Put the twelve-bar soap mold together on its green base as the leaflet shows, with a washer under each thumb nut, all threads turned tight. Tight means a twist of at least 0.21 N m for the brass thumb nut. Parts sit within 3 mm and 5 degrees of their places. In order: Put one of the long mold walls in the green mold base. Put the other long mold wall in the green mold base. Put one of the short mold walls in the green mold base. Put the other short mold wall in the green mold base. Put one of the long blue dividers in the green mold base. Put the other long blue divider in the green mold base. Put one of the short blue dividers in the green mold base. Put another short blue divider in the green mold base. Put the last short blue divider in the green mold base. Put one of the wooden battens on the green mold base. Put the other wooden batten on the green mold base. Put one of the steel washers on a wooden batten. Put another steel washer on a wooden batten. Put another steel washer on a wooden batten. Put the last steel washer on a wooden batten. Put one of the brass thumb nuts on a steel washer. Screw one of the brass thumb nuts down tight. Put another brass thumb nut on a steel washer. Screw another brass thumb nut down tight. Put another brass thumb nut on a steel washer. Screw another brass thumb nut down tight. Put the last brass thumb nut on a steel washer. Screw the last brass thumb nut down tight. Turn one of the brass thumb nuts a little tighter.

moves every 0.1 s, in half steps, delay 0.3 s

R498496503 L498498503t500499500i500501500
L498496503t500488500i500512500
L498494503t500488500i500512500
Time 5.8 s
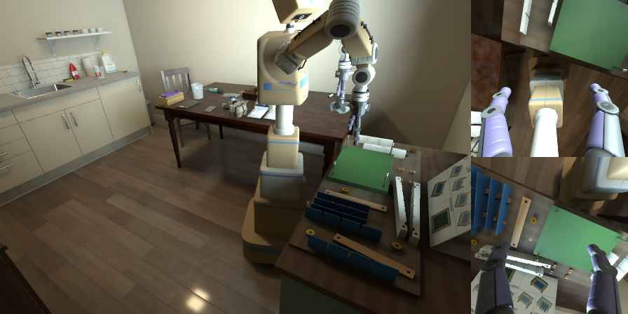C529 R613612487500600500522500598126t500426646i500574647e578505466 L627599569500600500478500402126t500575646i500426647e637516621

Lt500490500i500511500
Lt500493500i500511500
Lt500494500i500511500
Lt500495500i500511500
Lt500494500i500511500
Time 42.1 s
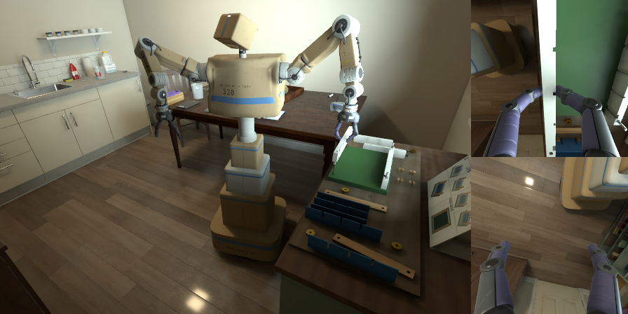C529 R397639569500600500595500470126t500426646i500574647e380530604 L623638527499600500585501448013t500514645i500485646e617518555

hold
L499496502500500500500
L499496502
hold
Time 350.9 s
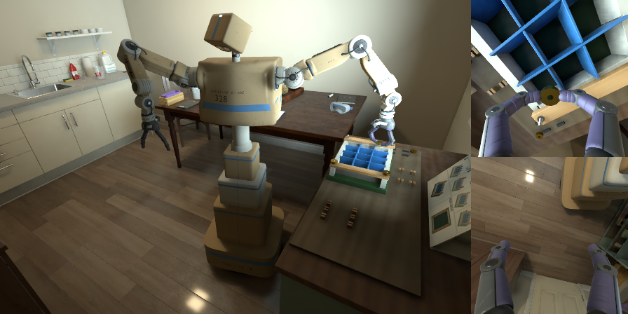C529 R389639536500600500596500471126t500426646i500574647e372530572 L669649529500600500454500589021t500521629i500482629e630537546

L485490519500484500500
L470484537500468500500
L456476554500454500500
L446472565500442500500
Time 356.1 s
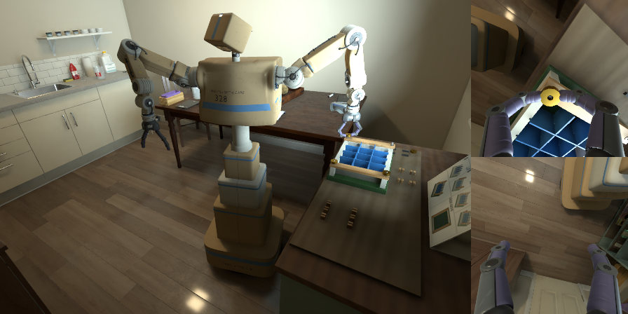C529 R389639537500600500596500471126t500426646i500574647e371530572 L643651561500600499599500487021t500521629i500483629e625528554

L499500504500618500500
L501502503500620500500
L501502503500618500500
L501500503500620500500
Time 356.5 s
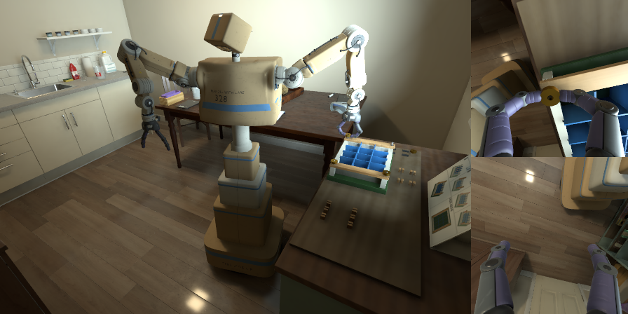C529 R389639537500600500596500471126t500426646i500574647e371530572 L643651561500600500555500417021t500521629i500483629e626529549

L501500503499620502500
L501502503499618502500
L501502503500616500500
L501500503498620499500
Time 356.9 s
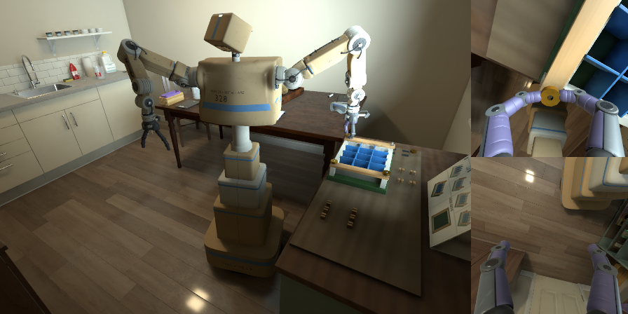C529 R389639537500600500596500471126t500426646i500574647e371530572 L643651561500600500473500404021t500520629i500482629e626530544

L501500503500612500500
L501502503500570500500
L501500503500530500500
hold
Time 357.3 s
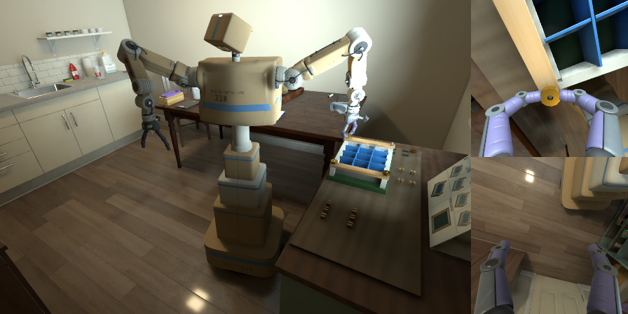C529 R389639537500600500596500471126t500426646i500574647e371530572 L643651561500600500411500455021t500521629i500483629e626532540

Li500519489
Lt500491497i500515493
L499498502500498500500t500497499i500506498
L497494501500490500500t500501500i500499500
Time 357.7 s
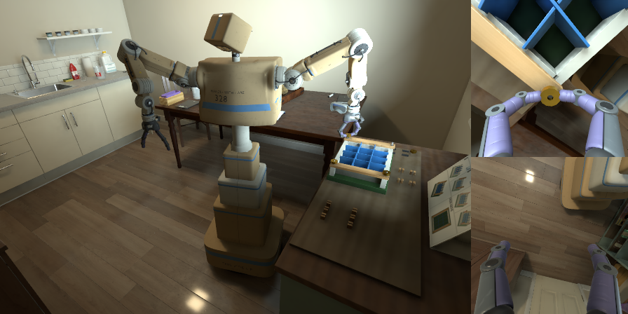C529 R389639537500600500596500471126t500426646i500574647e371530572 L643651561500600500403500476021t500521629i500483629e626532540

L496496502500452500500t500503500i500497500
L496496502498412499500t500505500i500496500
L499496502498390499500t500506500i500494500e498490525
L499498502500384500500t500503500i500494500
L499498502500382500500i500496500
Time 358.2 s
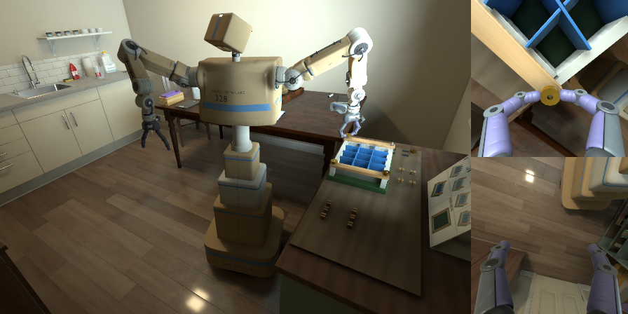C529 R389639537500600500596500471126t500426646i500574647e371530572 L643651561500600500411500454027t500523629i500479630e626531541

L499498502500382500500i500499500
L501496503500382500500
L501496503500382500500
L499498502500382500500
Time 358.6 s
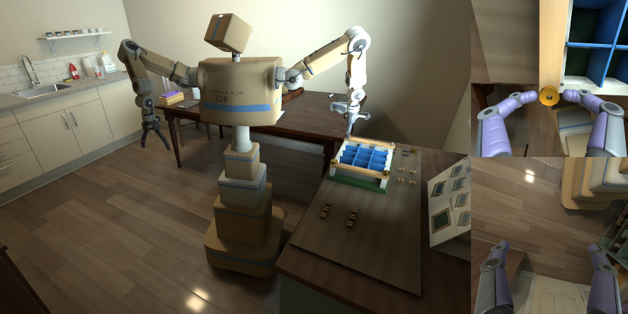C529 R389639537500600500596500471126t500426646i500574647e372530572 L643651560500600500474500403037t500527629i500473630e625529546

L498498503500386500500t500499501
L499498502500384500500
L499498502500384500500
L499498502500382500500
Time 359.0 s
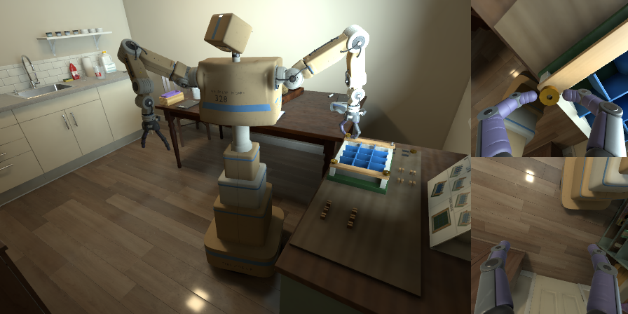C529 R389639537500600500596500471126t500426646i500574647e372530572 L643651561500600500557500418037t500527629i500474630e625528550

L501498503500384500500
L501498503500384500500
L499496502500384500500
L499496502500386500500
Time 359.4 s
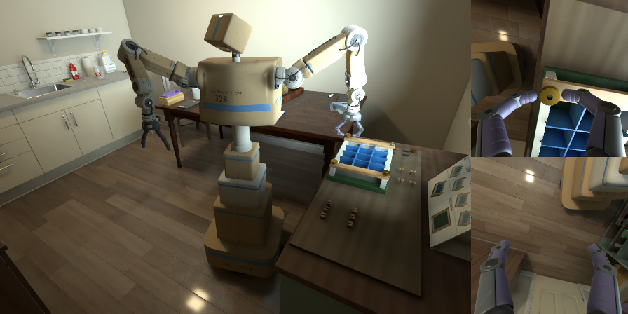C529 R389639537500600500596500471126t500426646i500574647e372530572 L643651561500600500599500488036t500526630i500474630e625527554

L499498502500382500500e499498530
L501498503500382500500
L501498503500386500500
L499498502500382500500
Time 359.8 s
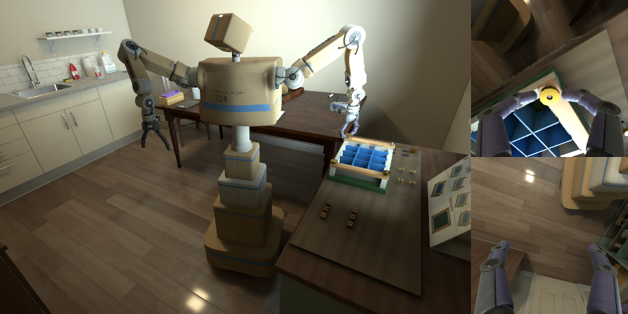C529 R389639537500600500596500471126t500426646i500574647e372530572 L643651561500600500574500567036t500526630i500474630e625527560

L499498502500384500500
L499498502499382502500
L501498503500384500500
L501498503500384500500
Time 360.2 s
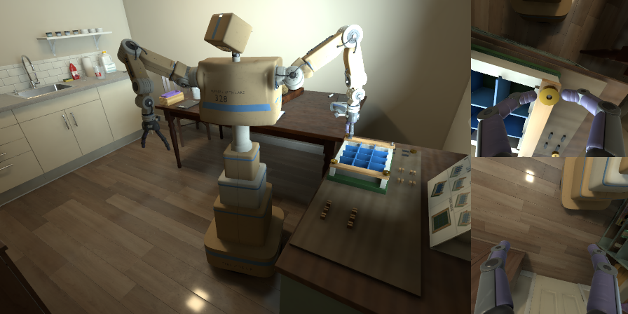C529 R389639537500600500596500471126t500426646i500574647e372530572 L643651561500600500498500600036t500526630i500474630e624527565

L499498502500382500500
L499498502500382500500
L499496502500392500500
L499496502500430500500
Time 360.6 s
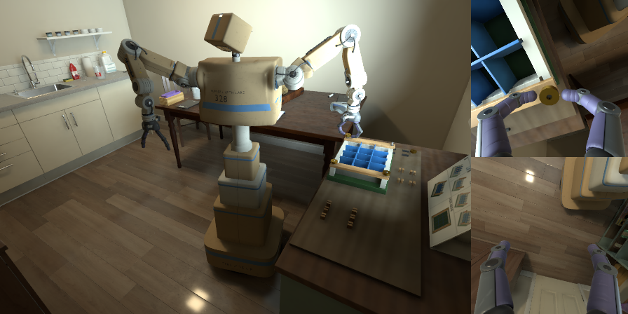C529 R389639537500600500596500471126t500426646i500574647e372530572 L643651561500600500423500564036t500526630i500474630e624528570

L499498502
hold
hold
hold
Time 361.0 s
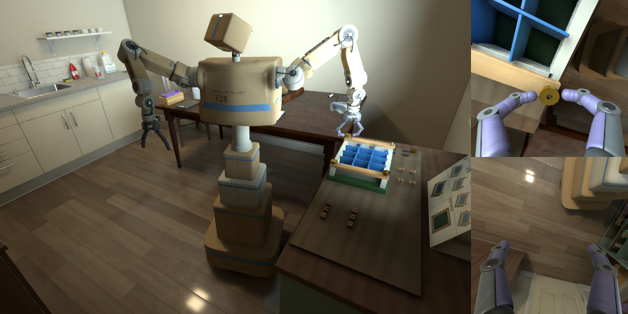C529 R389639537500600500596500471126t500426646i500574647e372530572 L643651561500600500400500507036t500526630i500474630e624529573

Lt500496500i500505501
hold
Lt500496500i500505500
Lt500497500i500505500
Li500501500
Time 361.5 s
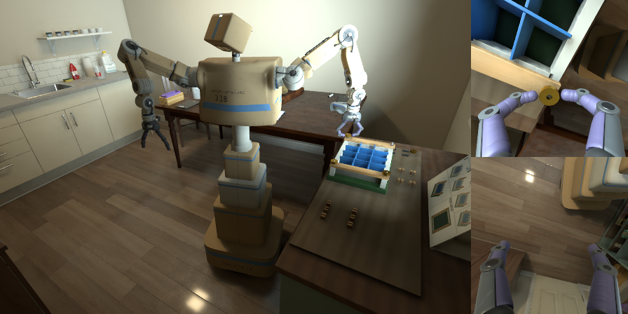C529 R389639537500600500596500471126t500426646i500574647e372530572 L643651561500600500400500508030t500523630i500477631e624529573

Lt500500499i500505498
Lt500495496i500512493
Lt500490494i500519489
L499498502500508500500t500490494i500519489
L498496503500546500500t500488494i500520490
L498496503498590499500
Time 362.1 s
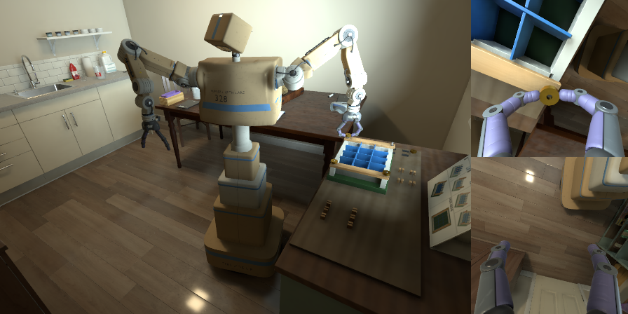C529 R389639537500600500596500471126t500426646i500574647e372530572 L643651561500600500400500508024t500521629i500480630e624529573

L498496503498612499500
L498496503500616500500
L498496503500618500500
L498496503500618500500
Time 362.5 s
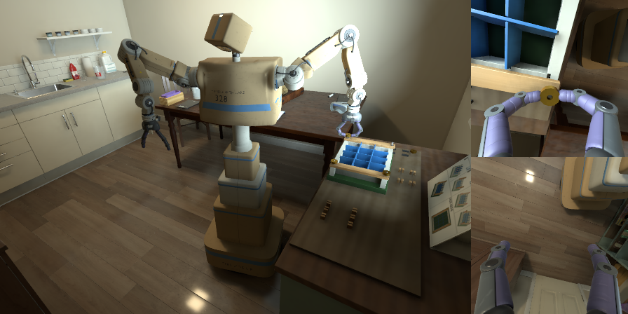C529 R389639537500600500596500471126t500426646i500574647e372530572 L643651561500600500413500549022t500520629i500481630e624528570

L498496503500616500500
L498496503500616500500
L499496504498620499500
L499496504498618499500
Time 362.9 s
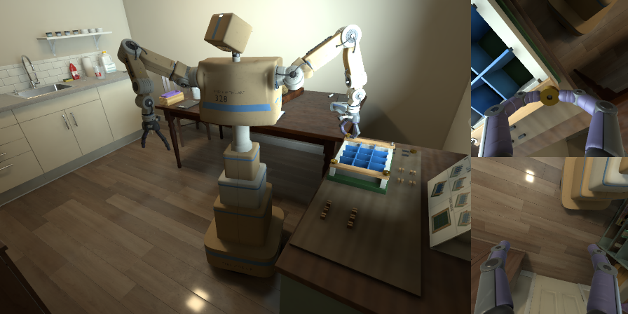C529 R389639537500600500596500471126t500426646i500574647e372530572 L643651560500600500479500598022t500520629i500481630e624527565

L499496504500618500500
L499496504500616500500
L501496503498616499500
L501496503498616499500
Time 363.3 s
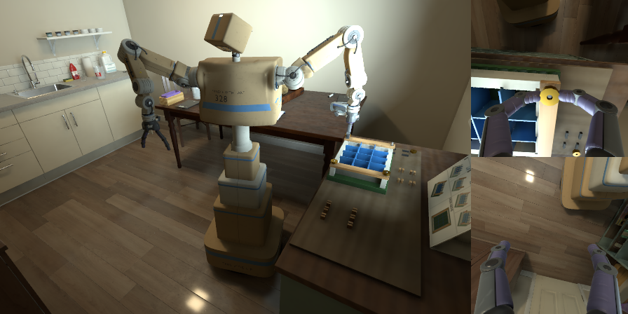C529 R389639537500600500596500471126t500426646i500574647e371530572 L643651560500600499561501579022t500520629i500481630e625527560

L501496503499616497500
L501496503501620498500
L501496503500620500500
L501496503500618500500
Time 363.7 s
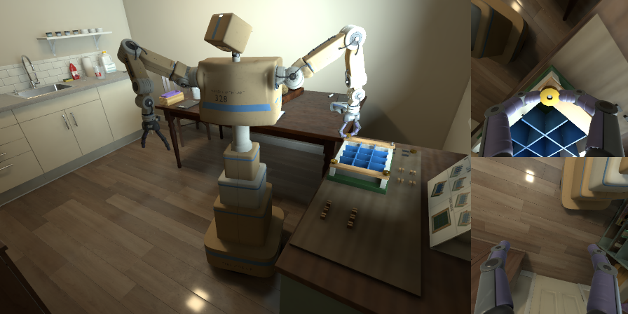C529 R389639537500600500596500471126t500426646i500574647e371530572 L643651561500600500600501506022t500520629i500481630e625527555

L501496503498618499500
L499496502498620499500
L499496502500618500500
L499496502500620500500
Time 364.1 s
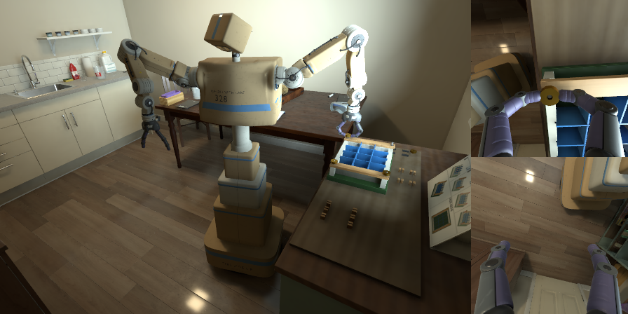C529 R389639537500600500596500471126t500426646i500574647e371530572 L643651561500600500570500429022t500520629i500481630e625528550

L499496502499618502500
L499496502499616502500
L499496502498616499500
L499496502498618499500
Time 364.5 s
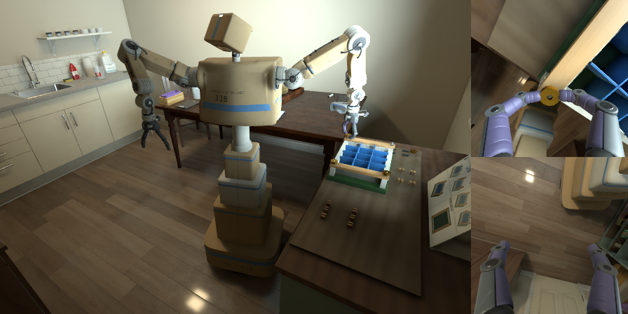C529 R389639537500600500596500471126t500426646i500574647e371530572 L643651561500600500491500400022t500520629i500481630e626530545

L499496502500620500500
L499496502500612500500
L499496502500570500500
hold
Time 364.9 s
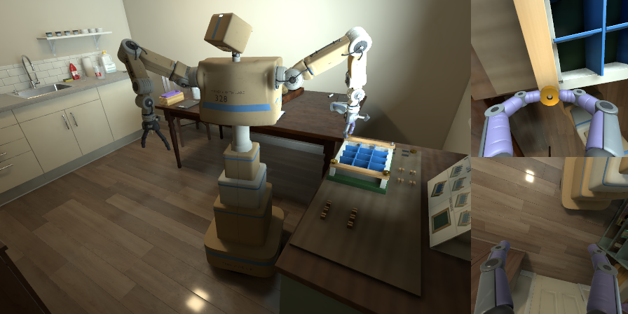C529 R389639537500600500596500471126t500426646i500574647e372530572 L643651561500600500419500441022t500520629i500481630e626531541

hold
hold
Lt500494497i500511495
L498496503500490500500t500501500i500501500
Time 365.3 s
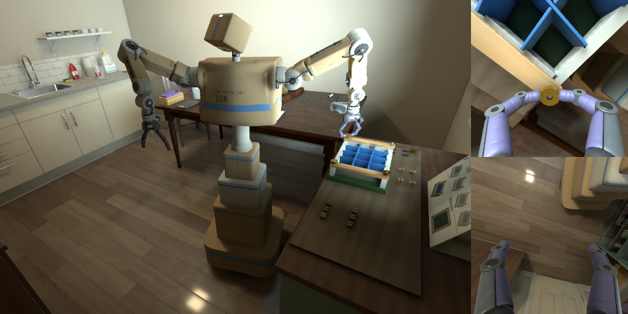C529 R389639537500600500596500471126t500426646i500574647e372530572 L643651561500600500402500479022t500520629i500481630e626532539

L498496503500452500500t500502500i500498500
L498496503500412500500t500504500i500496500
L499498502498390499500t500506500i500494500
L499498502500384500500t500504500i500494500e499490526
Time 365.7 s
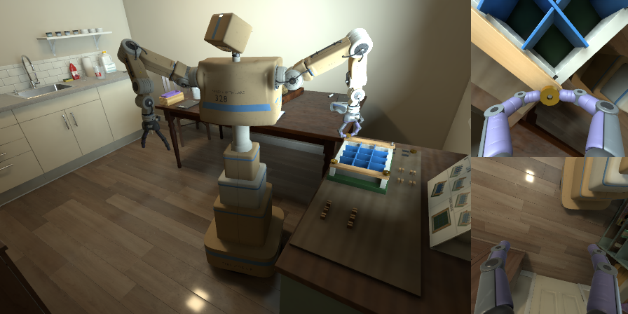C529 R389639537500600500596500471126t500426646i500574647e372530572 L643651561500600500406500466026t500522630i500480631e626532540

L499498502500384500500i500497500
L501496503500384500500
L498498503500384500500
L499498502500384500500
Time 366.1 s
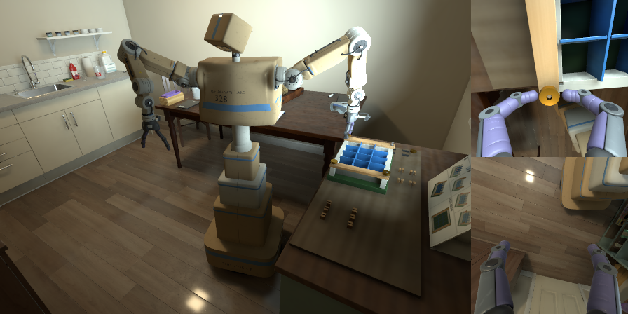C529 R389639537500600500596500471126t500426646i500574647e371530572 L643651560500600500462500408037t500527629i500474631e626530545

L499498502500382500500
L499496502500382500500
L499498502500384500500
L501498503500384500500
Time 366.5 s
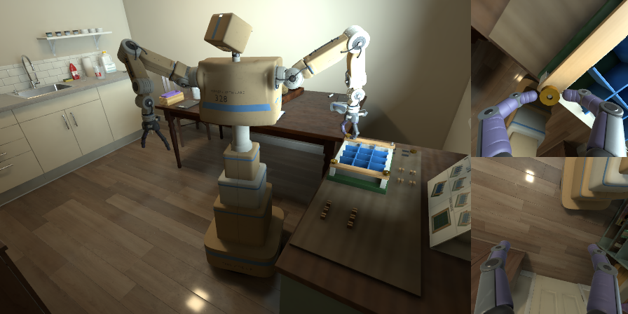C529 R389639537500600500596500471126t500426646i500574647e372530572 L643651561500600500544500410037t500527629i500474631e626529549

L501498503500384500500
L499496502500386500500
L499498502500384500500
L499498502500384500500
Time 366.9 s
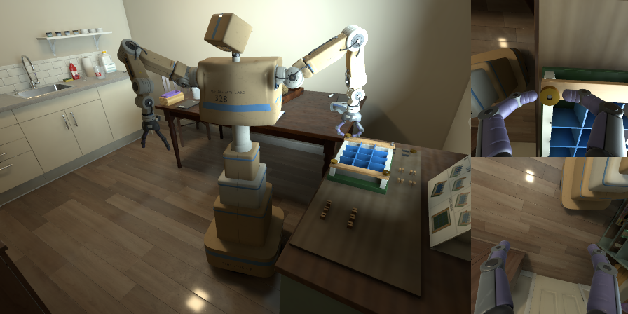C529 R389639537500600500596500471126t500426646i500574647e372530572 L643651561500600500597500474037t500527629i500474631e625528553

L499498502500384500500
L499498502499384502500
L501496503499384502500
L501496503500382500500
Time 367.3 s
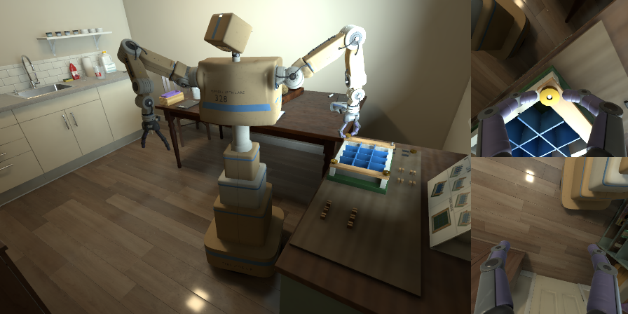C529 R389639537500600500596500471126t500426646i500574647e372530572 L643651561500600500583500556037t500527629i500474631e625527558

L499498502500384500500
L499498502500382500500
L501498503500382500500
L501498503500382500500
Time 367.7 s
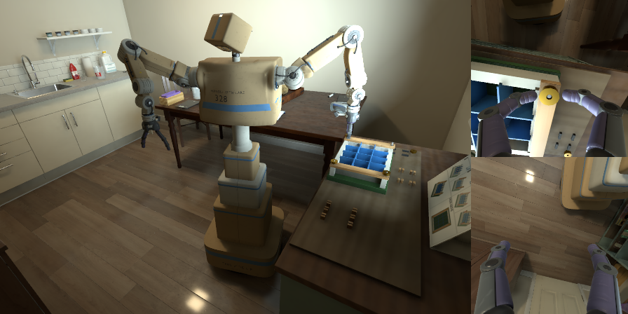C529 R389639537500600500596500471126t500426646i500574647e372530572 L643651561500600500513500599037t500527629i500474631e625527563

L499498502500384500500
L499498502500384500500
L499498502499384502500
L501498503499390502500
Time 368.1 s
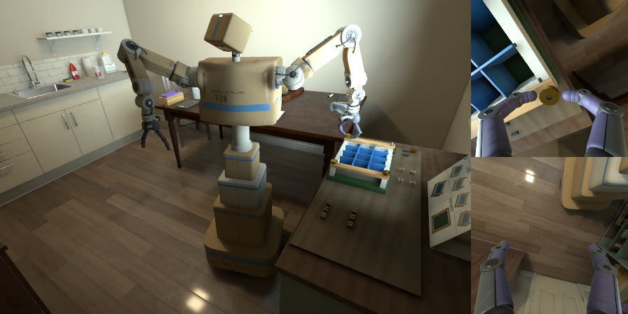C529 R389639537500600500596500471126t500426646i500574647e372530572 L643651561500600500434500575037t500527629i500474631e624528568

L501498503500432500500
L499496502500474500500
hold
hold
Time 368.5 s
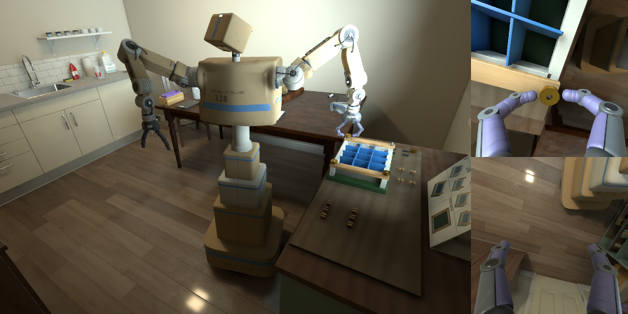C529 R389639537500600500596500471126t500426646i500574647e372530572 L643651561500600500401500513037t500527629i500474631e624529572

Lt500493501i500505500
hold
Lt500495500i500505500
Lt500501500i500505500
Lt500501498i500504498
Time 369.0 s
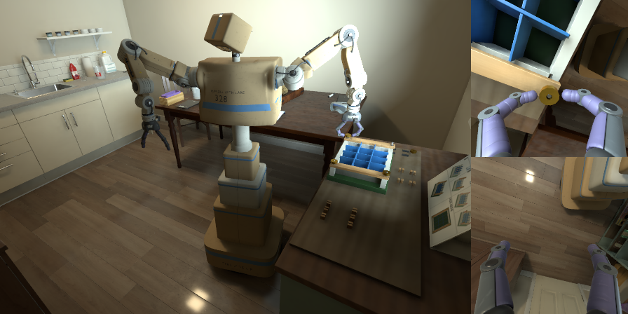C529 R389639537500600500596500471126t500426646i500574647e372530572 L643651561500600500401500511031t500523630i500476631e624529572

Lt500495497i500511495
Lt500490495i500516491
L498498503t500495498i500510495
L498498503500508500500t500494498i500511496
L498498503500546500500i500511495
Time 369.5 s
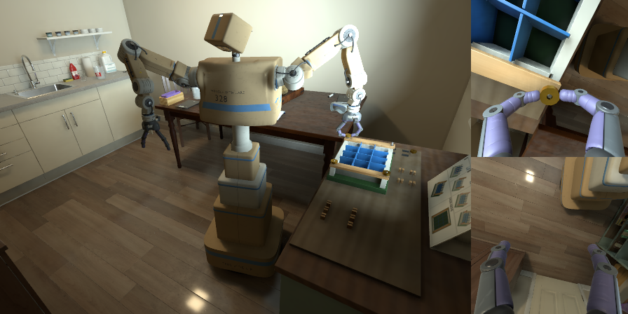C529 R389639537500600500596500471126t500426646i500574647e372530572 L643651561500600500401500511024t500521629i500480630e624529572

L498498503500590500500t500492497i500513494
L499498502498614499500t500491496i500516492
L499498502498616499500t500490495i500517491
L499498502498616499500t500489495i500519490
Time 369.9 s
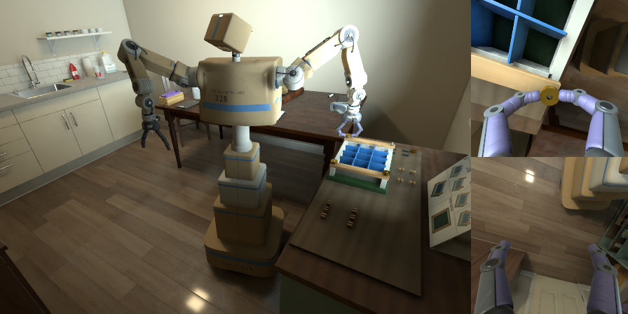C529 R389639537500600500596500471126t500426646i500574647e372530572 L643651561499600500406500533023t500520629i500481630e624528570

L498496503500618500500
L498496503501616498500
L499498502501618498500
L499498502498620499500
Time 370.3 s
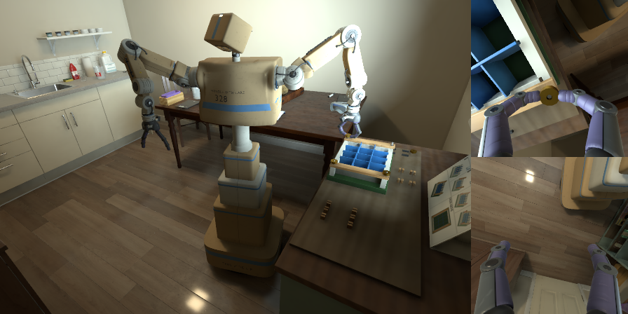C529 R389639537500600500596500471126t500426646i500574647e372530572 L643651561500600499462500593022t500520629i500481630e624527565

L499498504497620501500
L499498504500620500500
L499498502501620498500
L499498502500618500500
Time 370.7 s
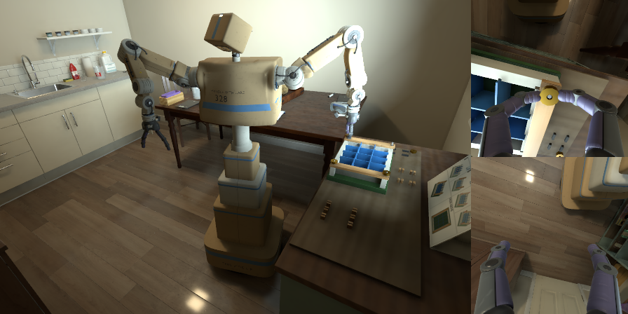C529 R389639537500600500596500471126t500426646i500574647e372530572 L643651561500600499545500589022t500520629i500481630e625527560

L499498504500616500500
L499498504500618500500
L499498502498618499500
L499498502498618499500
